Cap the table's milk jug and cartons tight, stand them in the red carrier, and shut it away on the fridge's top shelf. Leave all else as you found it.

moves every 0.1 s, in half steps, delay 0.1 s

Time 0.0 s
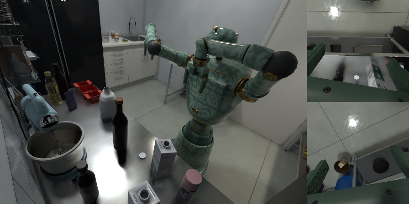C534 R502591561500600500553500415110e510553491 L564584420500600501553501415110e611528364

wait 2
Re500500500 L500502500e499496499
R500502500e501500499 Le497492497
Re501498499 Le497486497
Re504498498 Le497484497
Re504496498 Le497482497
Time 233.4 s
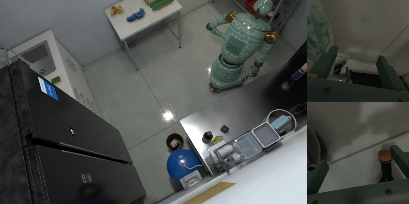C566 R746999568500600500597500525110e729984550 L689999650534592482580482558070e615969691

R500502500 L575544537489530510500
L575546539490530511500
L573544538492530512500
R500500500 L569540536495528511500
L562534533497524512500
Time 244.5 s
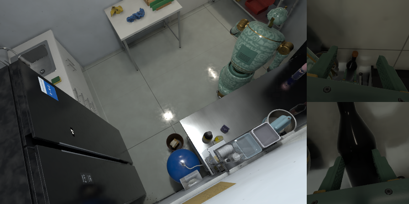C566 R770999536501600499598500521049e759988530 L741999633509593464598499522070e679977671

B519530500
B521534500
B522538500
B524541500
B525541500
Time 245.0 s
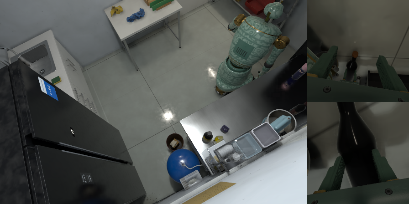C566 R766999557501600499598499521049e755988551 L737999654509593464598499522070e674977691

B525541500
B524540500
B523537500
B521534500
B518530500
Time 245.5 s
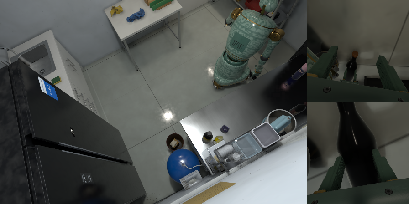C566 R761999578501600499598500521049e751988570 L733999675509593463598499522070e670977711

B515525500
B511519500
B507512500
hold
hold
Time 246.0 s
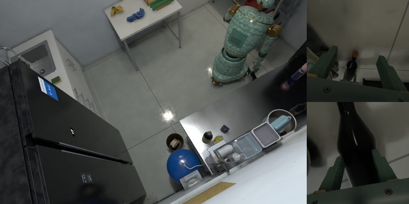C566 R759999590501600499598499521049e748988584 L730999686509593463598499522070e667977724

hold
hold
hold
R500500500500500500500
hold
R500500500500500500505
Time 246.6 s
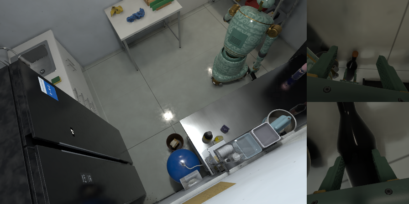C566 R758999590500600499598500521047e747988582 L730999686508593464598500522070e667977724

R504502502500500500505
hold
R504504502501500498505
hold
hold
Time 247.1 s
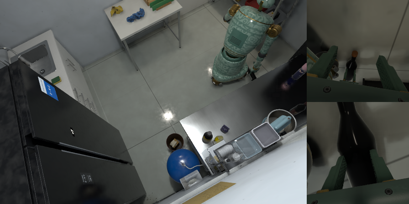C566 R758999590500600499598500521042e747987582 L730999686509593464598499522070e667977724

R504504500499500497505
hold
hold
hold
R504504500498500499505
hold
